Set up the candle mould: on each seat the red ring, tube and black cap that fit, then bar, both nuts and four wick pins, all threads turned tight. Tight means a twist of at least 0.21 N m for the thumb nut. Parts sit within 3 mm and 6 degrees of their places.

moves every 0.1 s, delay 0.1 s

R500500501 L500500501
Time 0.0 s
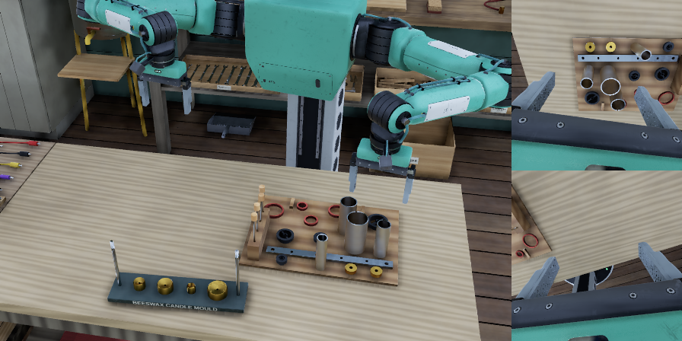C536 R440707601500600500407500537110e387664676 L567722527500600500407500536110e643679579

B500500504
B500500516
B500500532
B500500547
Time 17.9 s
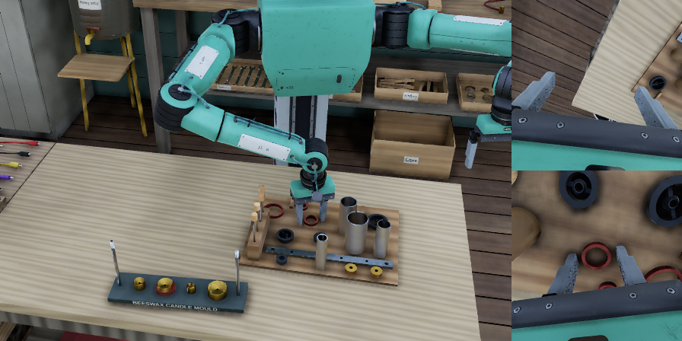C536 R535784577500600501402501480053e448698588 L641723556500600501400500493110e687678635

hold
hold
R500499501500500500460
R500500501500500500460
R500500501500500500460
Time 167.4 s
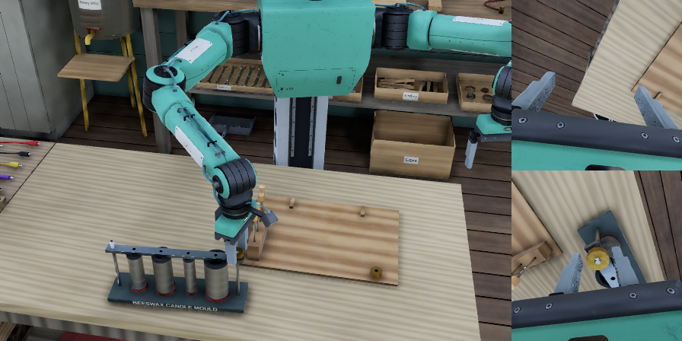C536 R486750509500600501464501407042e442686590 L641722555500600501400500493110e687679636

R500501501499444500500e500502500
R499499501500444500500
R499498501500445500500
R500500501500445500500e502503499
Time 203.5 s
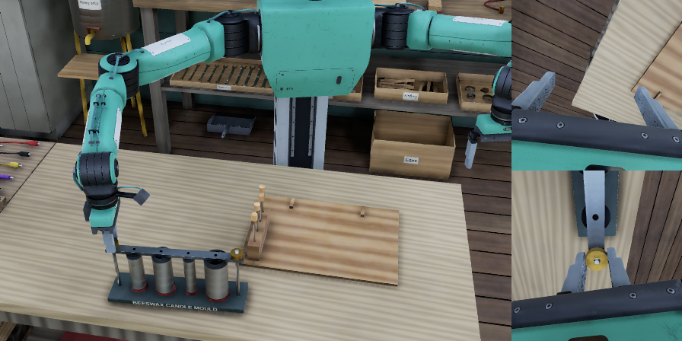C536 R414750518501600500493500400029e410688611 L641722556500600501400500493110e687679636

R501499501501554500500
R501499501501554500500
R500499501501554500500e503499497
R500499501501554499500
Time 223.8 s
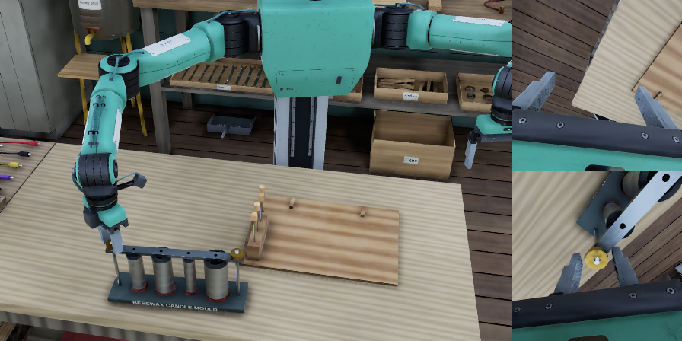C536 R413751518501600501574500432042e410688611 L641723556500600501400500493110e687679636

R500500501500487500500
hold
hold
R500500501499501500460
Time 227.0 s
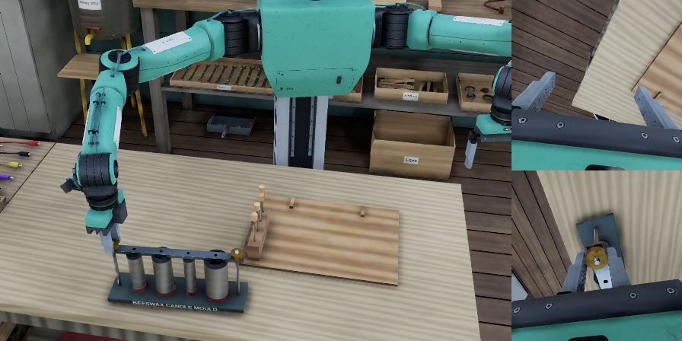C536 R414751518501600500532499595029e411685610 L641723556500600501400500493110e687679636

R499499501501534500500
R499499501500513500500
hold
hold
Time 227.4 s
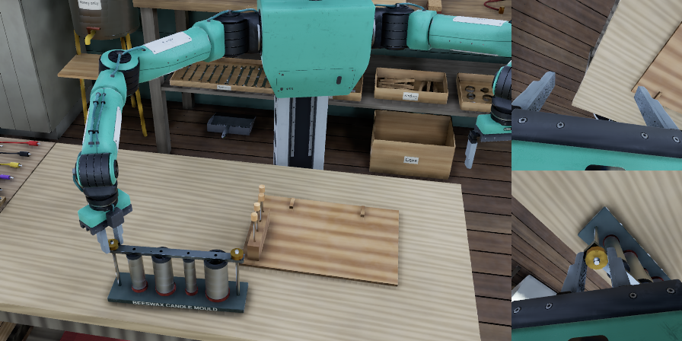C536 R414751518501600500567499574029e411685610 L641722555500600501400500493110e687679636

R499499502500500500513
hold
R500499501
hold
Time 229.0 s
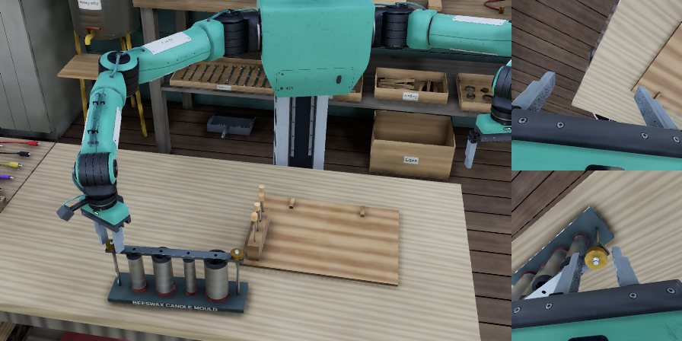C536 R413751518501600500414501551042e411686611 L641722556500600501400500493110e687678636

R500500501500446501500
R500500501499446500500
R500500501499446500500e501500498
R500500501499445500500
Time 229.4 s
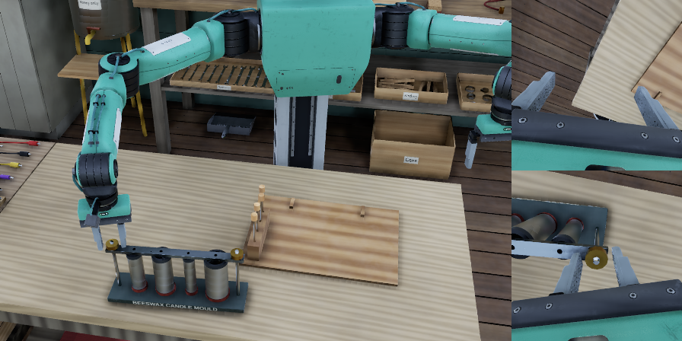C536 R413751518501600500403501475042e410687611 L641723556500600501400500493110e687678636

R501499501499445500500
R500499501500446500500
R500500501500446500500e503500497
R500500501499446500500
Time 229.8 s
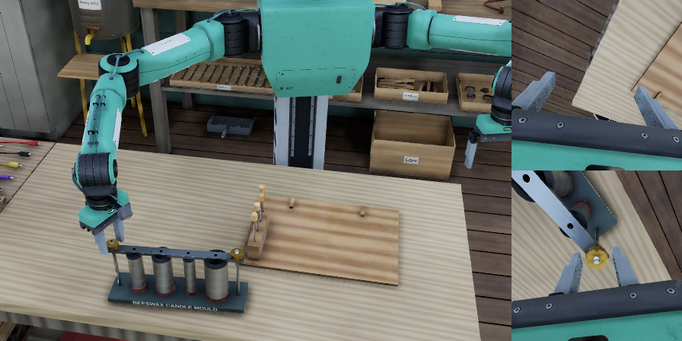C536 R413751518501600501449501414042e410688611 L641722556500600501400500493110e687678636

R500499501499446500500
R500500501499446500500e501500500
R500500501499446500500
R500499501499445500500
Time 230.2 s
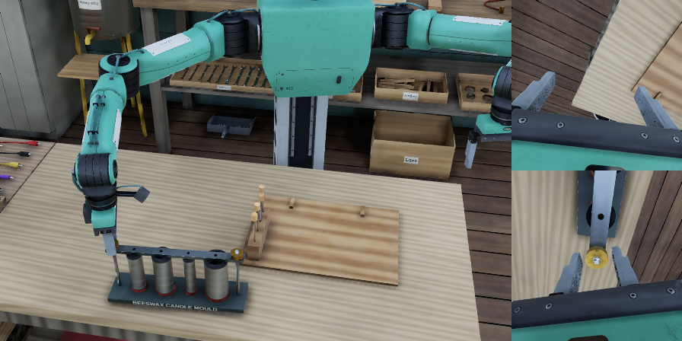C536 R413751518501600501525500403042e411688610 L641723556500600501400500493110e687679636

R500499501499449500500
R500500501499468500500
R500500501500488500500
R500500501500498500500
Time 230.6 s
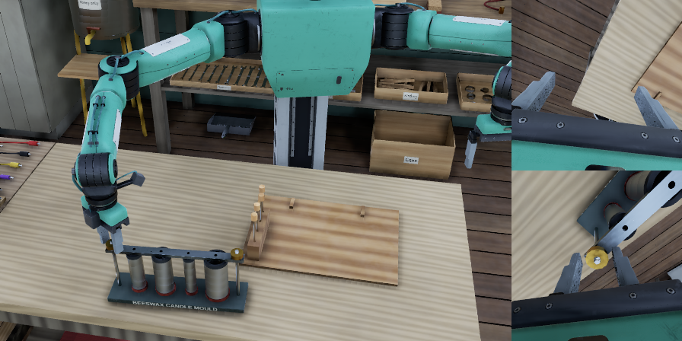C536 R413751518501600500574499433042e410689611 L641722556500600501400500493110e687679636

hold
R500500501500500500460
hold
hold
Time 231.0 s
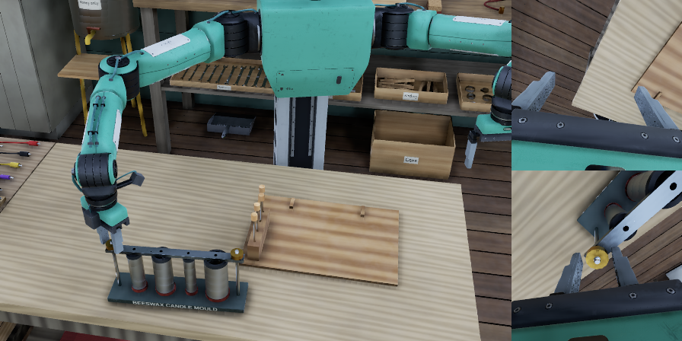C536 R413751518501600501574499433030e410689611 L641722556500600501400500493110e687679636

R500499502
R500499502500504501500
R500499502500521501500e501496499
R500499502500540500500
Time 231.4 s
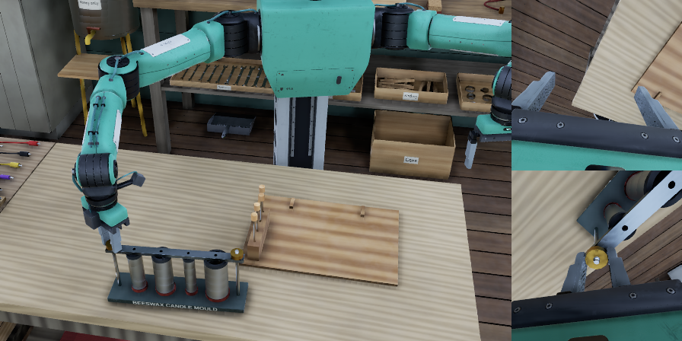C536 R413751518501600500571500430029e410689611 L641723555500600501400500493110e687679636

R500499502501551500500
R500499502501553500500e502498498
R500499501501553500500
R500499501501553500500
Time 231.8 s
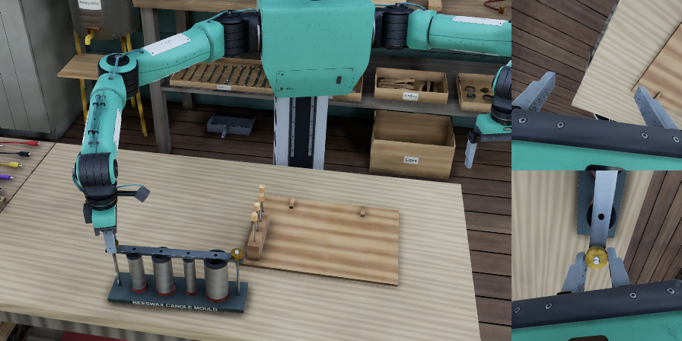C536 R413751518501600500508500400029e410688611 L641722555500600501400500493110e687679636

R501499501501553500500
R500499501501553500500e503497497
R500500501501553500500
R500500501501553499500
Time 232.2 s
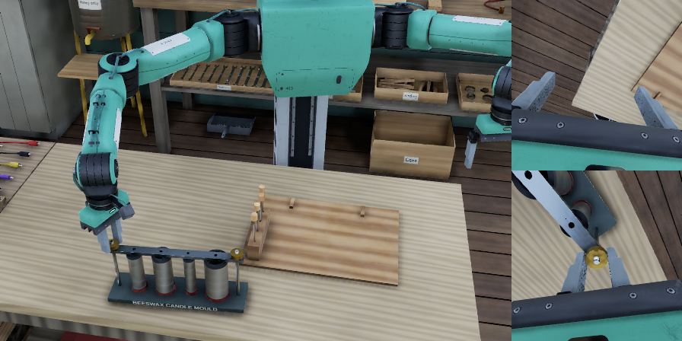C536 R413751518500600500437500423029e410688611 L641722556500600501400500493110e687678636

R500500501501553499500e503498497
R500500500500554500500
R500499501501554500500
R500499501501553500500
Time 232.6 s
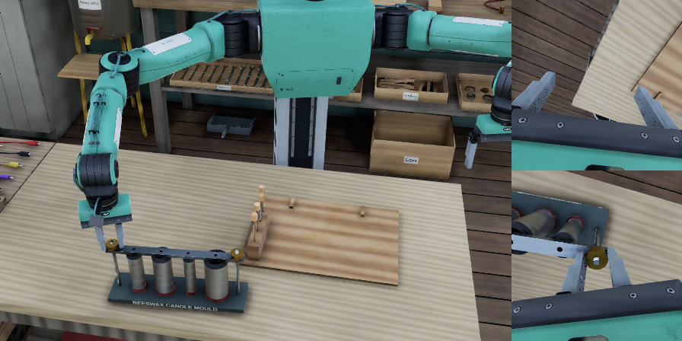C536 R413751518500600500401500487029e411687611 L641723556500600501400500493110e687679636

R500500501500553500500e501499499
R500500501500554500500
R500500501500554499500
R500500501500553499500e501498500
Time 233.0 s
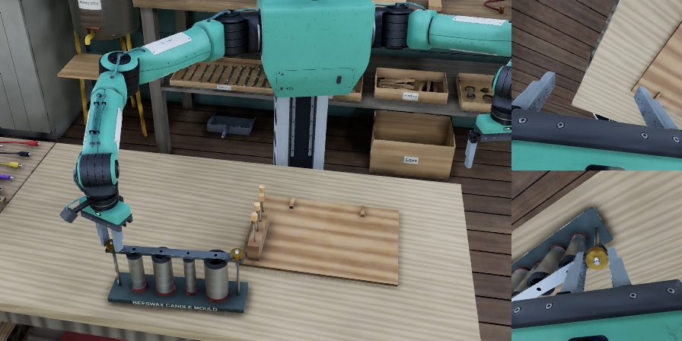C536 R413751518500600501419500559030e411686610 L641722556500600501400500493110e687678636

R500500501500553500500
R500500501500550500500
R501500501500532500500
R500499501500513500500
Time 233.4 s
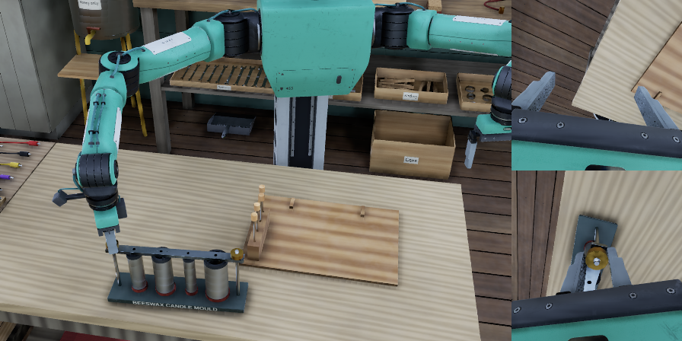C536 R413751518500600501478500597030e411686610 L641722556500600501400500493110e687678636

hold
hold
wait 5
R501499501500500500514
hold
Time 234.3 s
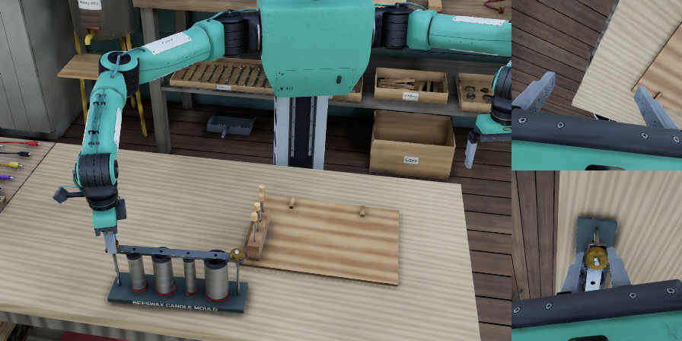C536 R413751518501600500482500598029e411686610 L641722556500600501400500493110e687678636

R500499501
hold
R500496501
R500489501
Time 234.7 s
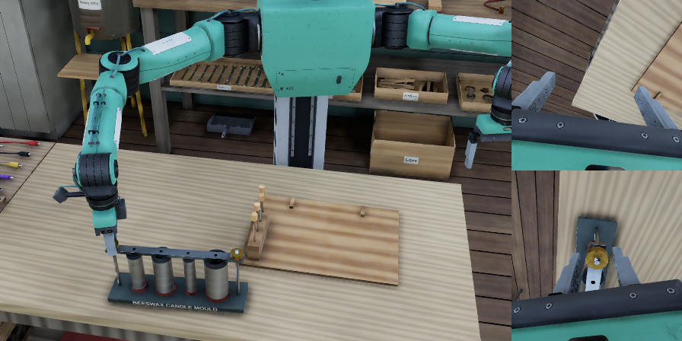C536 R413751518501600501482499598043e411686610 L641722556500600501400500493110e687678636

R505484501500497500500e502491499
R512486500500491500500e504491497
R520489499500485500500
R524493498500482500500
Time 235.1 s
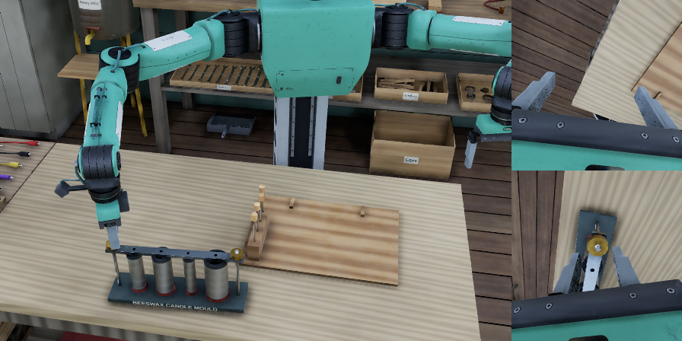C536 R417745518501600501474500597043e411683610 L641722556500600501400500493110e687679636

R525494498499481500500
R526495498499481500500
R526496498500481500500
R527496498500480500500
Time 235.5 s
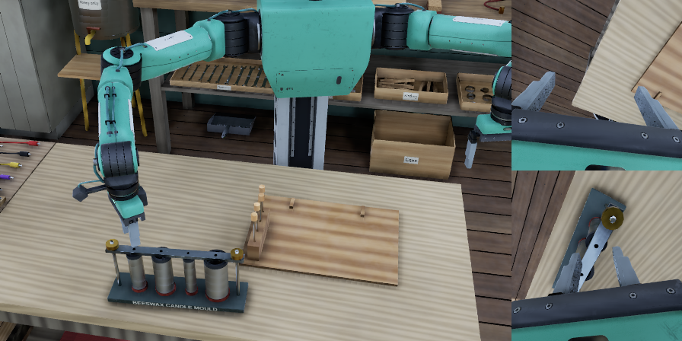C536 R427743516501600500449500586043e413682609 L641722556500600501400500493110e687679636

R526497498500480500500
R526497498500480500500e509497494
R526498498500481500500e511496491
R526497498500481500500e510498493
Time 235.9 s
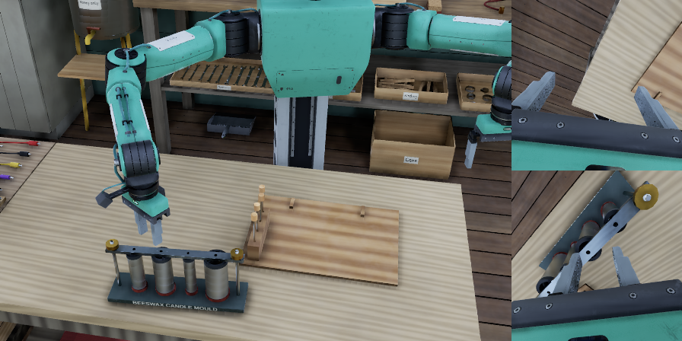C536 R438742515500600500426500568043e416682606 L641722556500600501400500493110e687679636

R526498498500481500500e511499492
R526498498500480500500e511498493
R526498498500480500500
R526498498499481500500
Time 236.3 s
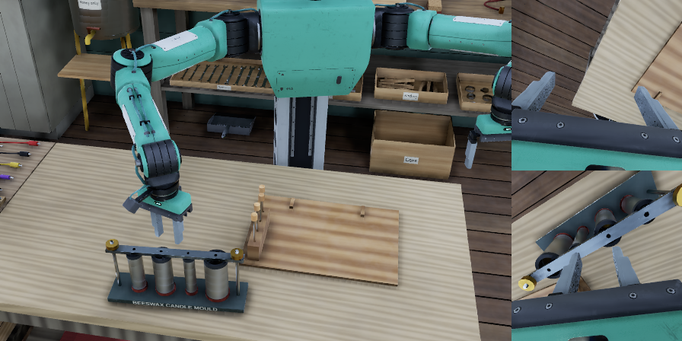C536 R449741514500600501410500544043e420681603 L641722556500600501400500493110e687679636

R526499498499481500500
R526499498500481500500
R527499498500480500500
R526499498500480500500
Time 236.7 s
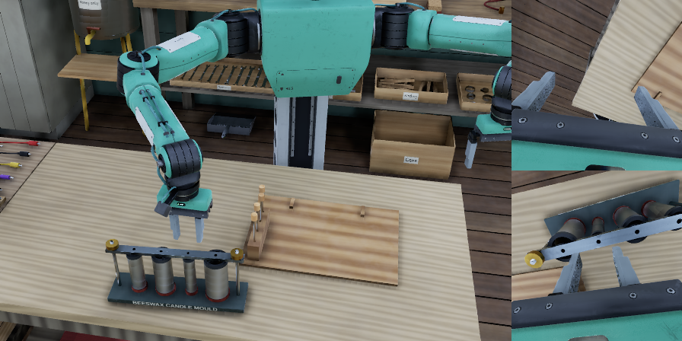C536 R460741513500600500402500518043e425681600 L641722556500600501400500493110e687679636

R526500498500481500500
R525500498500481500500e515499492
R526500498500481500500e516498492
R526500498500480500500e516498493
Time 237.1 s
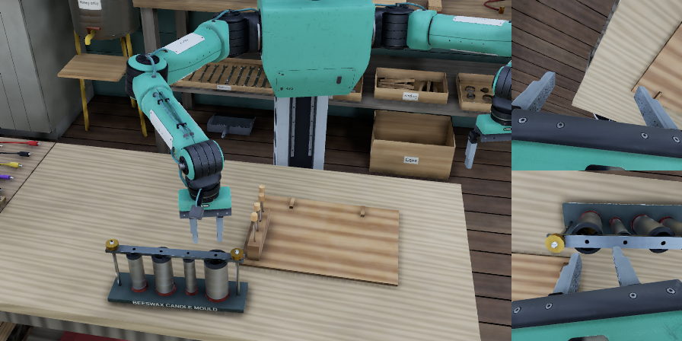C536 R471741511500600500401500489043e431681596 L641723555500600501400500493110e687679636

R525501499500481500500
R524501498499482500500
R521502498499484500500
R518503499500487500500
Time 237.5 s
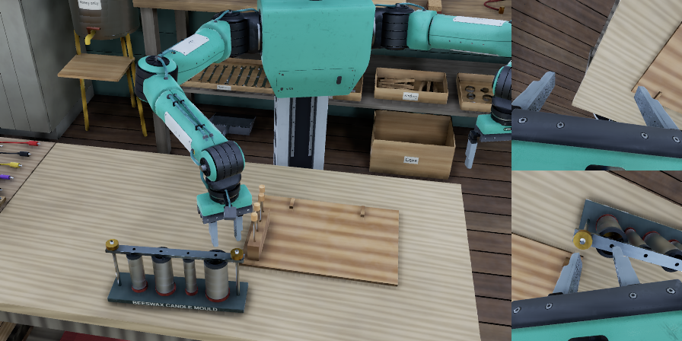C536 R481741510500600500407500463043e437681593 L641722556500600501400500493110e687679636

R512505500500491500500
R507507500500495500500
R502507501500498500500
hold
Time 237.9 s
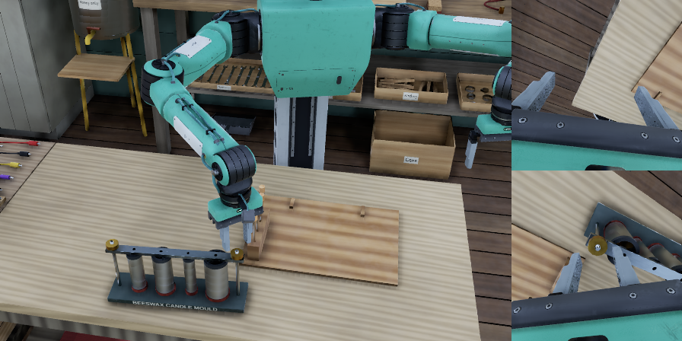C536 R486743510500600500412500452043e441682591 L641722556500600501400500493110e687679636

R500500501
hold
hold
R499504499
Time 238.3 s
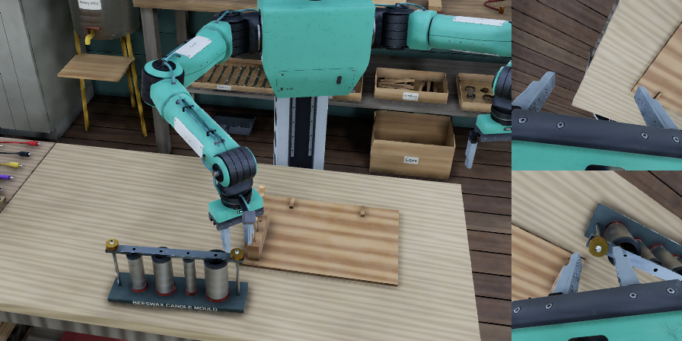C536 R486744510500600500412500452043e441683591 L641722556500600501400500493110e687679636

R499508498500501499500
R499512498
R499514499
R500512500
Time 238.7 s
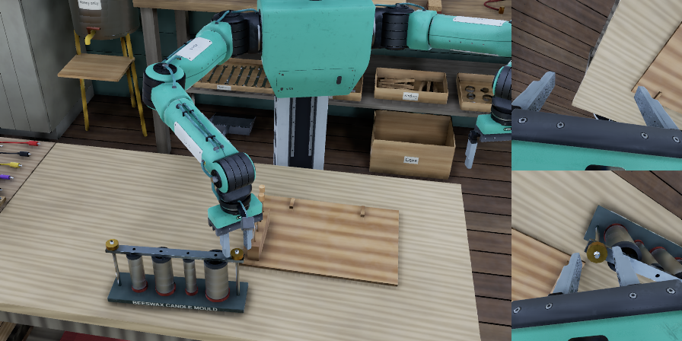C536 R486748509501600501412501453043e442685590 L641723556500600501400500493110e687679636

R500509501
hold
hold
R500500501
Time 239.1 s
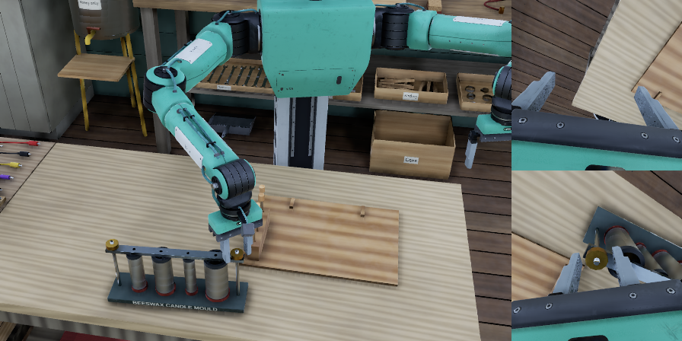C536 R486751509501600500412501453043e442687590 L641722556500600501400500493110e687679636

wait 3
R499500501500500500460
R499500501500500500460
R500499501500500500465
hold
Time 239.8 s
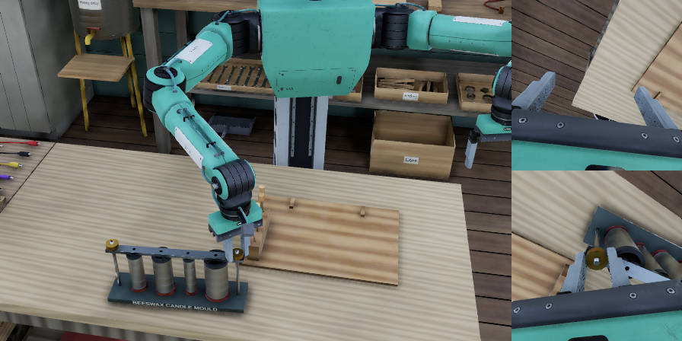C536 R486751509501600501412501453029e442687590 L641722556500600501400500493110e687679636

R500499501500509500500
R500499501500525500500e501495501
R500500501500537500500
R500500501500541500500
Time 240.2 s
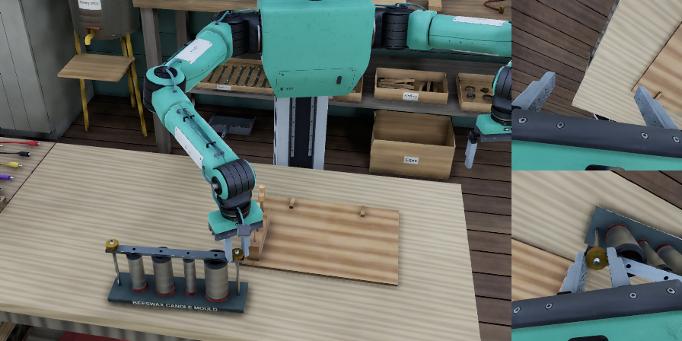C536 R486751509501600500406501467029e442686590 L641723556500600501400500493110e687679636

R500500501500542500500
R500500501500542500500e502498499
R500500501500533500500
R500500501500517500500
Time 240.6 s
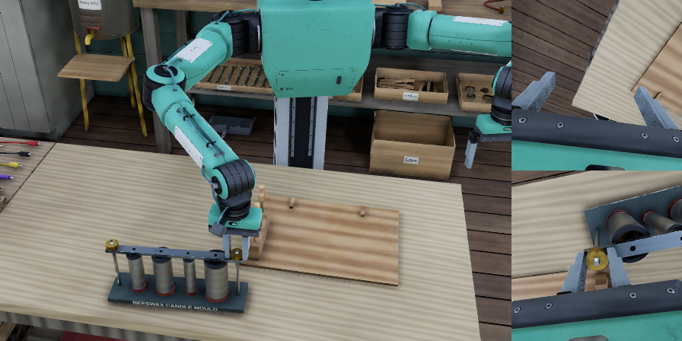C536 R486751509501600500403501525029e442685590 L641722556500600501400500493110e687679636

hold
hold
R500499501500478500500
R500499501500455500500e502502499
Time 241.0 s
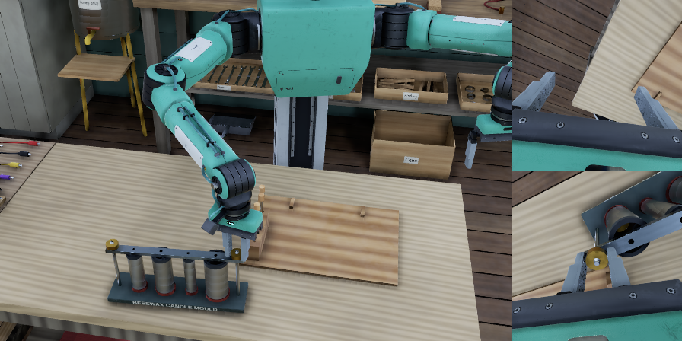C536 R486751509501600500408501539029e442685590 L641723556500600501400500493110e687679636

R500499501500444500500
R500499501500443500500
R500499501499443500500e501501499
R500499501499443500500
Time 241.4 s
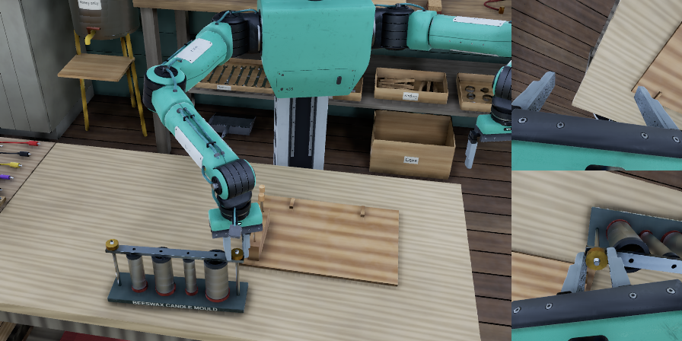C536 R486751509501600500405501470029e442687590 L641723556500600501400500493110e687679636

R500499501499443500500
R499499501499443500500e501501499
R499499501499443500500
R499499501499443500500
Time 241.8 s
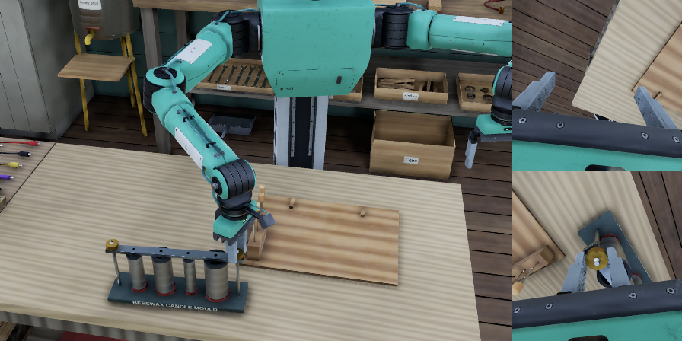C536 R486751509501600501457501410029e442687590 L641723556500600501400500493110e687679636

R499499500499443500500e501501500
R499499500499443500500
R499499500498444500500
R499499500498444500500e499502500
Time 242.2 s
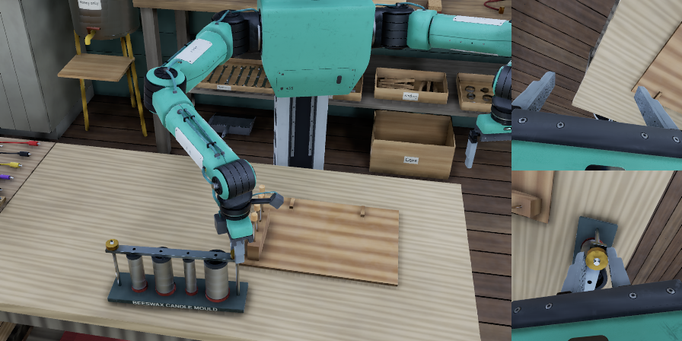C536 R486751509501600501537501407029e442688590 L641722556500600500400500493110e687678636

R499499500498443500500
R499499500499443500500
R500499499499443499500e501501500
R500499499499443499500
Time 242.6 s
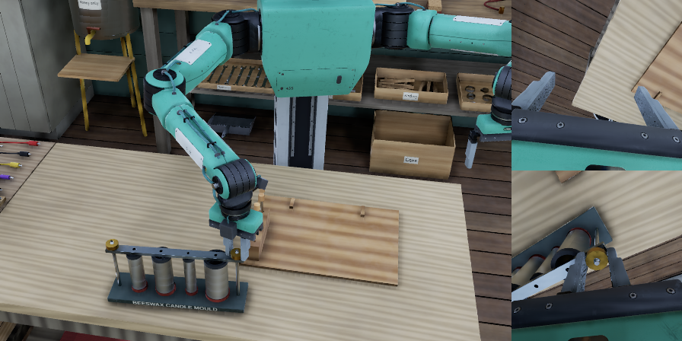C536 R486751509500600501593500463029e442689590 L641722556500600501400500493110e687678636

R500499499499444499500
R500499499499458499500e500499501
R500499499499480499500
R500499499499495499500
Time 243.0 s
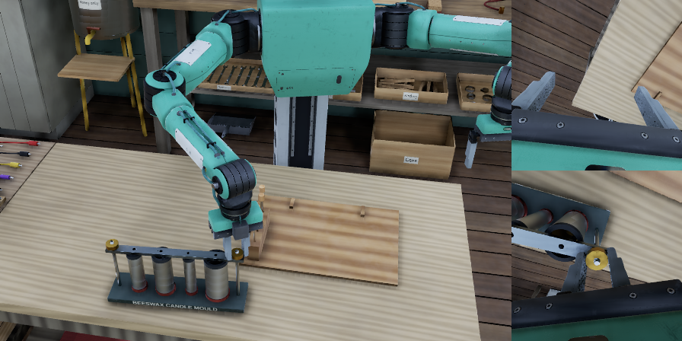C536 R486751509500600501593500536029e442689590 L641722556500600501400500493110e687678636

hold
hold
R500499499499522499500
R500500499499544499500
